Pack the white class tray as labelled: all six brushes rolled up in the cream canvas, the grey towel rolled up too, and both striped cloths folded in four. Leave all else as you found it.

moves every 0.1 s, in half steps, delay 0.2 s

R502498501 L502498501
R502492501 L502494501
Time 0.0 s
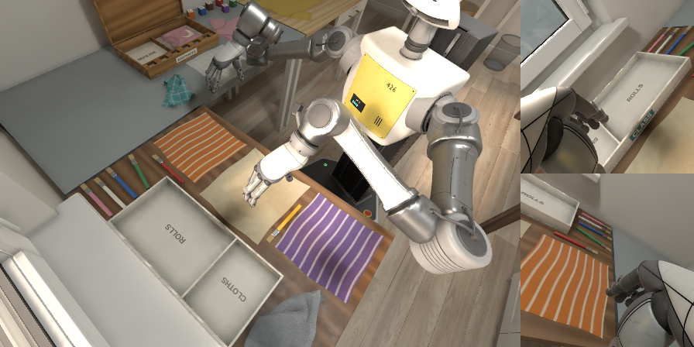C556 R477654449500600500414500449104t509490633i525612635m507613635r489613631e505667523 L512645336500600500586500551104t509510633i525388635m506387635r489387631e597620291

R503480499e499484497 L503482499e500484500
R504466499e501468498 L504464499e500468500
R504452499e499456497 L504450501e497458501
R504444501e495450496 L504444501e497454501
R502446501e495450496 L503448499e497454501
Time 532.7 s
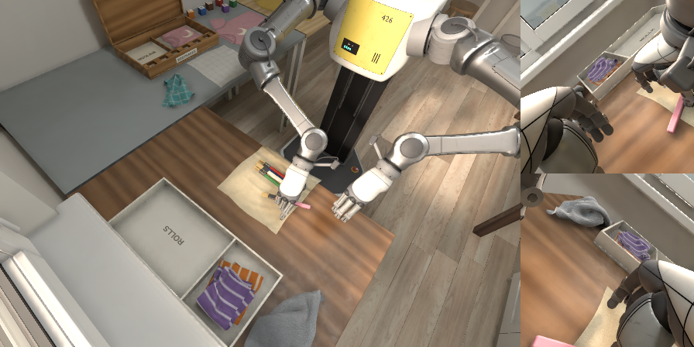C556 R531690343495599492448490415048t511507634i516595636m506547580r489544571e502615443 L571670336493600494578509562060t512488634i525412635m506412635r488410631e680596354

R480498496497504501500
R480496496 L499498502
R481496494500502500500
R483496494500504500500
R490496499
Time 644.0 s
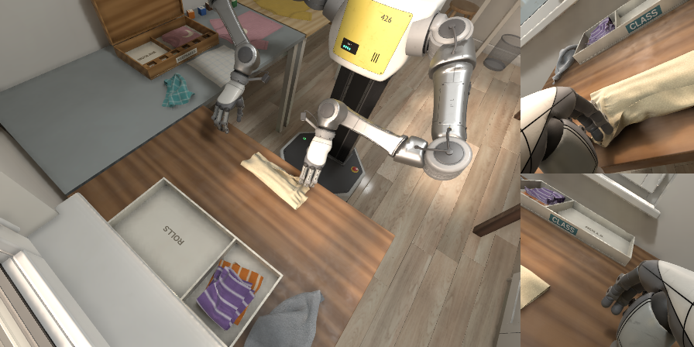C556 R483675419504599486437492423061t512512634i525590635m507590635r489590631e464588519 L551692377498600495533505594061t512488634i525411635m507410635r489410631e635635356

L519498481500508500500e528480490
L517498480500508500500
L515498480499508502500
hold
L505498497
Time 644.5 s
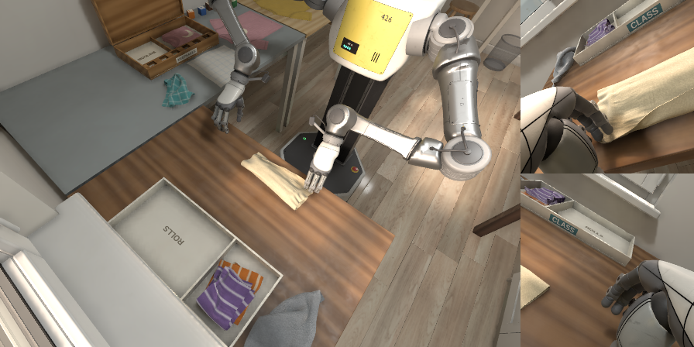C556 R483675419504599486437492423061t512512634i525590635m507590635r489590631e464588519 L556692371498600495540506592061t512488634i525411635m507410635r489410631e644631354

hold
hold
hold
L506486500500508500500
L508472501500516500500
L510466501500518500500
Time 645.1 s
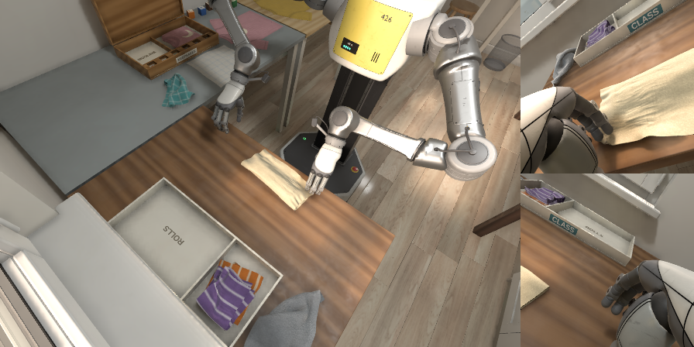C556 R483675419504599486437492423061t512512634i525590635m507590635r489590631e464588519 L556692371498600495541506591061t512488634i525411635m507410635r489410631e645630353

L510470501500516500500
L506480500500510500500
hold
hold
hold
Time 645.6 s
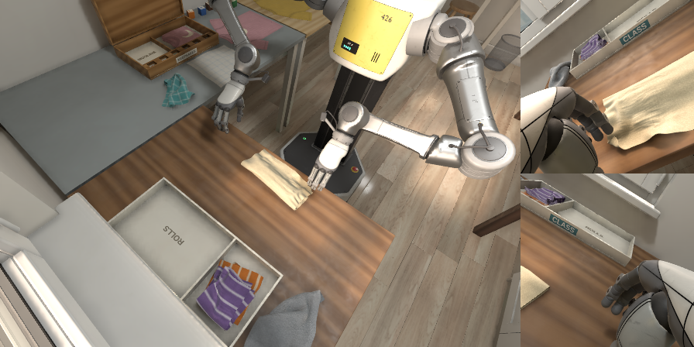C556 R483675419504599486437492423061t512512634i525590635m507590635r489590631e464588519 L558685371497600495552506585061t512488634i525411635m507410635r489410631e650625352

R526498471502502501500t500499500i500501500m500501500r500501500 L512492489500504500500
R549498440504504501500 L522484478500508500500e536468493
R559498429506506502500t500498500i500502500m500503500r500502500 L526482471502510501500
R558500432506506502500m500501500e517500394 L524482472502510501500
R554498438506504502500t500497500i500503500m500503500r500503500 L523480476500508500500
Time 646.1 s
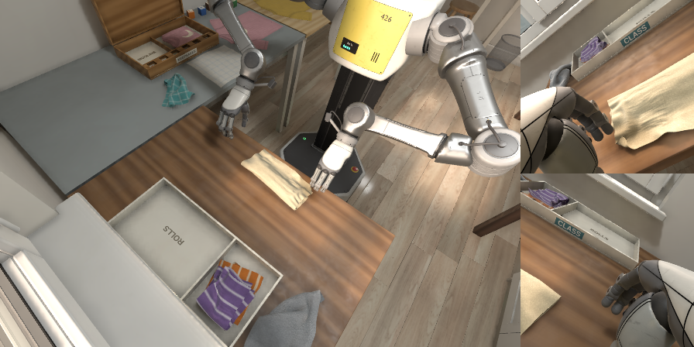C556 R490675408503599488435493425063t512511634i525591635m507591635r489591631e465589504 L561683367497600496556505583061t512488634i525411635m507410635r489410631e656619351

R548498442504504501500t500498500i500501500m500501500r500502500 L521478475500508500500
R547500446504504501500t500497500i500503500m500503500r500503500 L521478473500506500500
R544500447504504501500i500502500r500501500e530502421 L519478473500506500500
R542502448504504501500t500497500i500503500m500503500r500503500e533500424 L519478473
R541502452504504501500i500501500m500501500r500501500e532502433 L519478473499504502500
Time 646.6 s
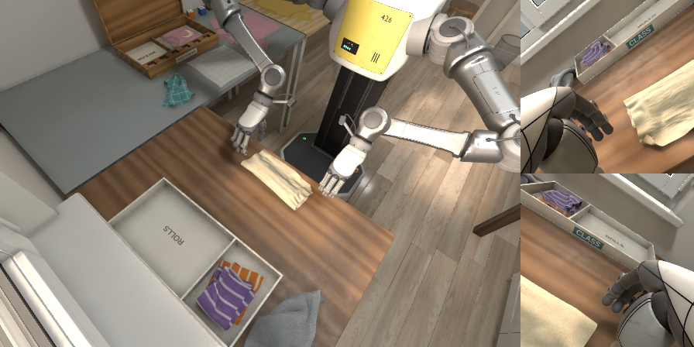C556 R504675392502600493432496427070t512508634i525594635m507594635r489595631e471589481 L567677359497600496562505578061t512488634i525411635m507410635r489410631e667612351

R539502458504502501500t500497500i500503500m500503500r500503500e532504439 L517478472
R536502461504502501500i500502500m500502500 L517476472
R533504462504502501500t500497500i500503500m500503500r500503500 L518474470
R533508464504502501500 L517472468
R533512464504502501500t500497500i500503500m500503500r500503500 L515470465
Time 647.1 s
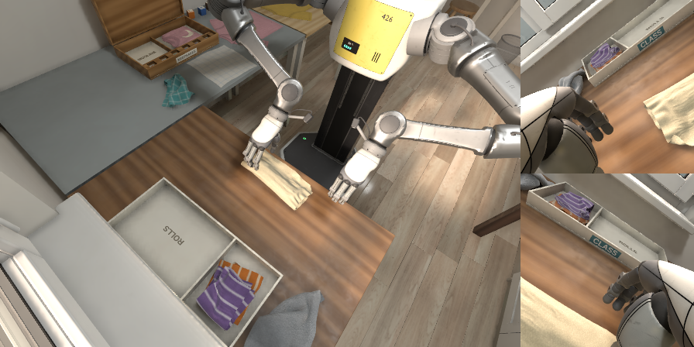C556 R514677380501600498430499429077t511504634i525598635m507598635r488598631e480590465 L572672351496600496563506577061t512488634i525411635m507410635r489410631e676605352

R531516468i500502500m500502500r500502500e536512455 L517472468
R523520476502500501500t500498500i500502500m500502500r500502500e528514465 L512476475
R515520486502500501500 L508480482
R508522494t500499500m500501500r500501500 L502488492
R502524501
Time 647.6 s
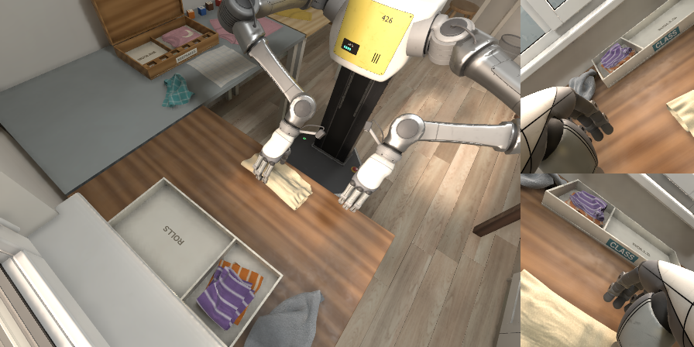C556 R521682372500600501429501430084t510501634i525601635m507601635r488601631e488594454 L575665342496600496563506577061t512488634i525411635m507410635r489410631e681598354

R501522503
R499524502
R499526502
R499526504
R501516504
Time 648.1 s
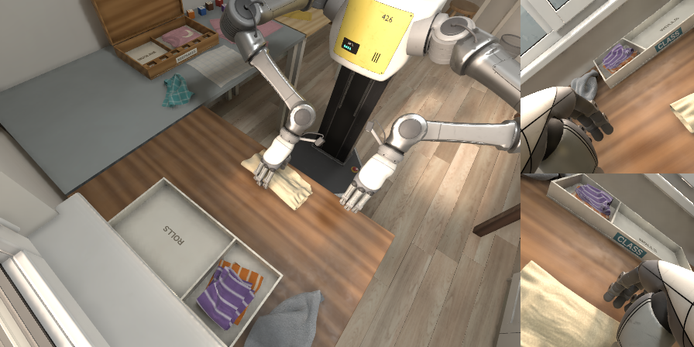C556 R521689372500600501429501430085t510500634i525601635m507601635r488602631e489599453 L575665342496600496563506577061t512488634i525411635m507410635r489410631e681598354

hold
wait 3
R497498503
L499498504
hold
L499496504
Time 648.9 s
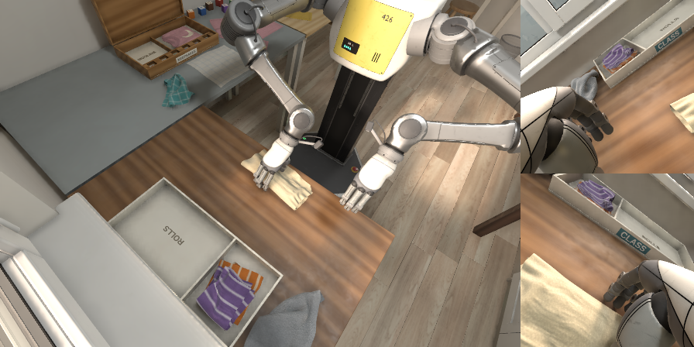C556 R521691372500600501429501430085t510500634i525601635m507601635r488602631e489601453 L575665342496600496563506577061t512488634i525411635m507410635r489410631e681598354

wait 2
Rt500502500i500498500m500498500r500498500
Ri500497500m500499500
Rt500507501i499495501m500498500
Rt500501500i499500500
Rt500498500i500499500m500499500r500497500
